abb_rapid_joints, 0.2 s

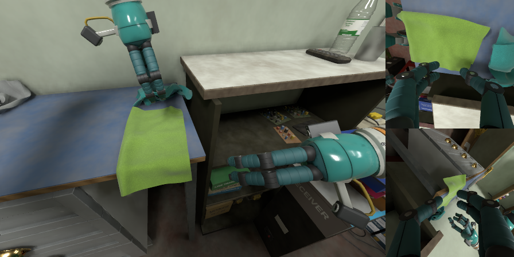R joints 65 72 -102 122 47 11 -38, 330 -80 856, 19 88 -44, -65 45 62, 27, tips 0 -22 146, 12 21 147, -12 21 147. L joints 88 46 -79 87 98 -74 -106, 490 85 920, -4 -17 -98, 96 28 -9, 38, tips 0 28 146, 12 -27 147, -12 -27 146. Torso joints 487. Base. Head 0 40. Camera 193 0 1053, 77 0 -64, 0 -100 0
T_ROB_R: MoveAbsJ [65.4,71.7,-102.0,121.8,47.2,10.5,-37.6], vmax, fine, tool0;
T_ROB_R: g_MoveTo 26.5;
T_ROB_R: Set_thumb [0.0,-22.3,145.5];
T_ROB_R: Set_index [11.5,21.3,146.9];
T_ROB_R: Set_middle [-11.5,21.3,146.6];
T_ROB_L: MoveAbsJ [88.0,45.7,-79.4,86.8,98.2,-74.4,-106.1], vmax, fine, tool0;
T_ROB_L: g_MoveTo 38.5;
T_ROB_L: Set_thumb [0.0,28.3,145.6];
T_ROB_L: Set_index [11.5,-27.3,146.8];
T_ROB_L: Set_middle [-11.5,-27.3,146.5];
Set_torso [486.7];
Set_base [0.0,0.0,0.0];
Set_head [0.0,40.0];

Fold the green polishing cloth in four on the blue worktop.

T_ROB_R: MoveAbsJ [61.8,69.8,-100.6,119.1,43.4,13.8,-42.6], vmax, fine, tool0;
T_ROB_R: Set_thumb [0.0,-22.6,145.9];
T_ROB_R: Set_index [11.5,21.2,147.0];
T_ROB_R: Set_middle [-11.5,21.0,146.5];
T_ROB_L: MoveAbsJ [88.1,43.8,-79.6,83.6,98.0,-74.8,-107.8], vmax, fine, tool0;
T_ROB_L: Set_thumb [0.0,28.4,145.6];
T_ROB_L: Set_index [11.5,-27.4,146.8];
T_ROB_L: Set_middle [-11.5,-27.4,146.4];
